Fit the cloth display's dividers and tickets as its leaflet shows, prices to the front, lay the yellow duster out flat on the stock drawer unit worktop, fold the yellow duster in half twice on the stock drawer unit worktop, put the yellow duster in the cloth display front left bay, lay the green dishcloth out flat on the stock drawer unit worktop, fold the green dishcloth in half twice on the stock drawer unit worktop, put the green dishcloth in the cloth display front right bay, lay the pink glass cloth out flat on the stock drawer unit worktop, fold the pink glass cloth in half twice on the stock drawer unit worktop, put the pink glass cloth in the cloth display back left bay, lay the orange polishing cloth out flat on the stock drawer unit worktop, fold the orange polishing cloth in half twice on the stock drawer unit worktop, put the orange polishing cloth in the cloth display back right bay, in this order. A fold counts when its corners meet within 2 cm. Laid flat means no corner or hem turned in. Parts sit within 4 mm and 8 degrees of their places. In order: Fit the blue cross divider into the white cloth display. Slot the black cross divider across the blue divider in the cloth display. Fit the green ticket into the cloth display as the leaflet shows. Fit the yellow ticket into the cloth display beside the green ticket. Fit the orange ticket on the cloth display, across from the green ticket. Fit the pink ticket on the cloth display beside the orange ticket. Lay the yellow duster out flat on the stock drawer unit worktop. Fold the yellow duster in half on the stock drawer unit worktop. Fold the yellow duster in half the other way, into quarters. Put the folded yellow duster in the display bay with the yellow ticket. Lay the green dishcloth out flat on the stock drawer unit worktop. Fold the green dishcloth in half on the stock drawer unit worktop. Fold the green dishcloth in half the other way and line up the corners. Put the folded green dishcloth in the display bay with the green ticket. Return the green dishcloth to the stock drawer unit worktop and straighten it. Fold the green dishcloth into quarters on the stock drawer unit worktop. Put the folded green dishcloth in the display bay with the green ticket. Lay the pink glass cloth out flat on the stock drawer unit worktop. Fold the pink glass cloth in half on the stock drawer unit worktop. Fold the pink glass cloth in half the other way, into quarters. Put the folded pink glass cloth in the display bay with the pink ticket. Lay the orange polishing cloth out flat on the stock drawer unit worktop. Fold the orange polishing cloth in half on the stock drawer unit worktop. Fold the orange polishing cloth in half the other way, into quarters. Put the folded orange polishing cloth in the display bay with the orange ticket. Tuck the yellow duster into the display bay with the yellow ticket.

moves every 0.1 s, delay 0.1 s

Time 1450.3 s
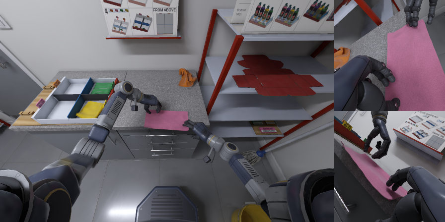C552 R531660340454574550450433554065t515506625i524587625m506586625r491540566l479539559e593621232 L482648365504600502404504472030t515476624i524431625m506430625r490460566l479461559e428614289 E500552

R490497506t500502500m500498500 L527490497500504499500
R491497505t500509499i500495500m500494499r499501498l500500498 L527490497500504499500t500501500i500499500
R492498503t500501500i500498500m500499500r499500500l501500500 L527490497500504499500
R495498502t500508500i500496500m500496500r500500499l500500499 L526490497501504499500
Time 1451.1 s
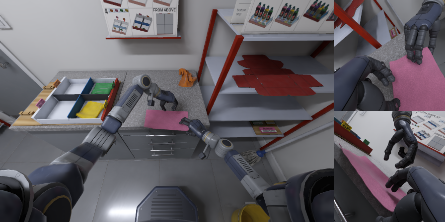C552 R526659343454574550450432554059t515510624i524584625m506584625r490540566l478539559e592623235 L506641364506600501401506486032t515477624i524430625m506430625r490460566l479461559e439608298 E500552

L527507501500508502500
L527507500500508502500
L527507500501509502500
L526506500501509502500
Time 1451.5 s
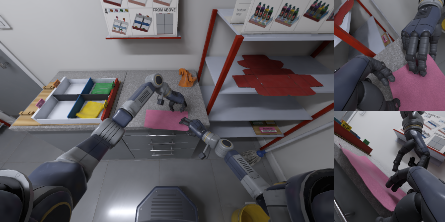C552 R526659343454574550450432554059t515510624i524584625m506584625r490540566l478539559e592623235 L516644364503600500400503497032t515477624i524430625m506430625r490460566l479461559e446604302 E500552

L521504499500506501500
L514503499500504501500
L506501499
L501499499
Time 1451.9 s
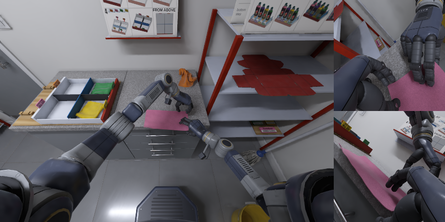C552 R526659343454574550450432554059t515510624i524584625m506584625r490540566l478539559e592623235 L525647365501600500400501506032t515477624i524430625m506430625r490460566l479461559e456598306 E500552

hold
hold
hold
R498499500m500499500
R497499500t500501500i500499500m500499500
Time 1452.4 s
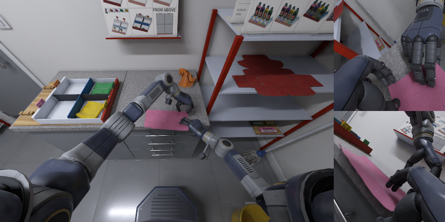C552 R526659343454574550450432554059t515510624i524584625m506584625r490540566l478539559e592623235 L525646365501600500400501506032t515477624i524430625m506430625r490460566l479461559e456598306 E500552

R496499500t500506500i500497500m500498500r500500499
R495499501t500502500i500498500r500500501
R495498501t500506500i500497500m500497500r500500499
R496499501t500499500i500500501m500499500r500500501
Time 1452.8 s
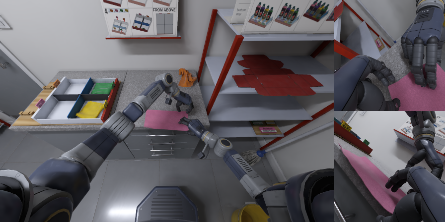C552 R525659343454574550450432554054t515513625i524582625m506583625r490540566l478539559e592623236 L525646365501600500400501506032t515477624i524430625m506430625r490460566l479461559e456598306 E500552

Ri500501500
Ri500501500
R499499499
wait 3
R499499500
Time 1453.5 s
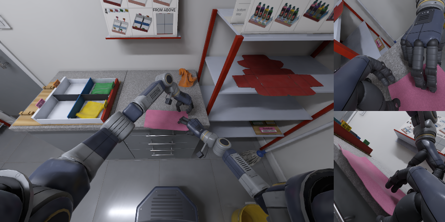C552 R524659344454574550450432554054t515512625i524582625m506581625r490540566l478539559e591623237 L525647365501600500400501506032t515477624i524430625m506430625r490460566l479461559e456598306 E500552

R499499502
R499499503
R500499502
R500499502
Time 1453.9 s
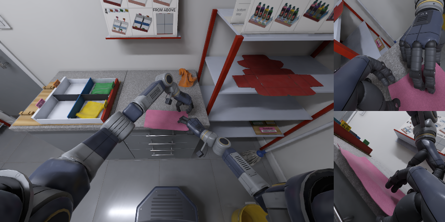C552 R524659345454574550450432554054t515512625i524582625m506581625r490540566l478539559e591623238 L525646365501600500400501506032t515477624i524430625m506430625r490460566l479461559e456598306 E500552

R500500502
R499500502
R499499502
hold
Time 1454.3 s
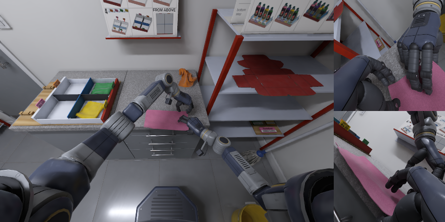C552 R524659347454574550450432554054t515512625i524582625m506581625r490540566l478539559e591624239 L525646365501600500400501506032t515477624i524430625m506430625r490460566l479461559e456598306 E500552

hold
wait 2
R499498498501500500500t500503500i500499500m500499500r500500499
R500496496t501508500i500496500m500496500r500500498l501500499e502499499
R501496495501500500500t500505500i500495500m500495500r500501500l501500500e504497499
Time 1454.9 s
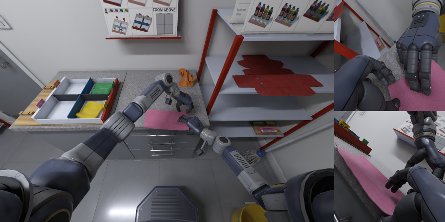C552 R524658347454573550450432554053t515514625i524581625m506581625r490540566l478539559e591623239 L525647365501600500400501506032t515477624i524430625m506430625r490460566l479461559e456598306 E500552

R502497496t500504500i500495500m500495500r500500501e503498498
R502497496t500504500i500495500m500495500r500500501l500500501
R502497495t500508500i500491500m500492500
R502497496t500502500i500498500m500499500
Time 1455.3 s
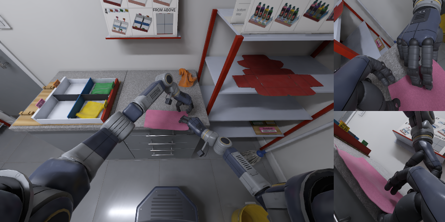C552 R525657345454573551450432554039t515520625i524575625m506574625r490540566l479539560e593622237 L525647365501600500400501506032t515477624i524430625m506430625r490460566l479461559e456598306 E500552

R501497496t500508498i500495499m500496499r500500498l500500498
R501497496t500504500i500495500m500495500r500500499l501500500
R502498497t500508500i500491500m500491500r500500501l500500501
R502498497t500508501i500490501m500490501r500500501l500500501
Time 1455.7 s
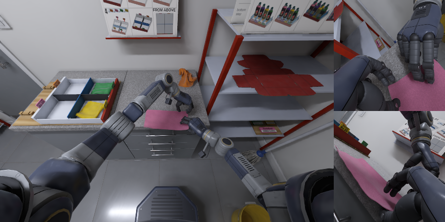C552 R526656344454573551450432554026t515527624i524568625m506568625r490540565l479539559e594622236 L525646365501600500400501506032t515477624i524430625m506430625r490460566l479461559e456598306 E500552

R501498497t500504499i500498499m500498499
R501498497t500501500i500497500m500498500
Rt500504500i500494500m500495500
R500499497t500502500i500496500m500496500
